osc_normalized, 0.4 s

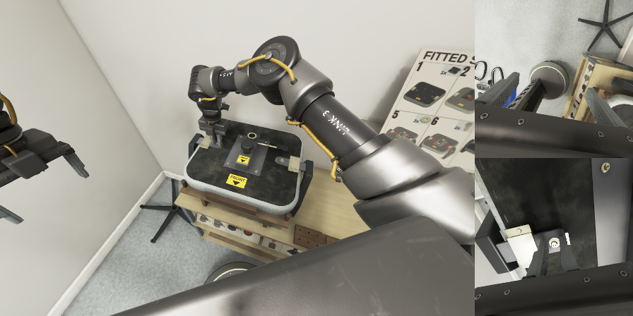R 637 -62 259, 0 -2 -100, -57 -82 1, 20. L 377 313 453, -11 12 -99, 81 -57 -16, 110. Base. Head -15 50. Camera 125 -20 752, 62 -17 -77, -26 -97 0

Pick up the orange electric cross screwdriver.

[-0.003, -0.004, 0.148, 0.007, -0.001, 0.007, 0.64, 0.000, 0.000, 0.000, 0.000, 0.000, 0.000, -1.00, 0.000, 0.000, 0.000, 0.000, 0.000]
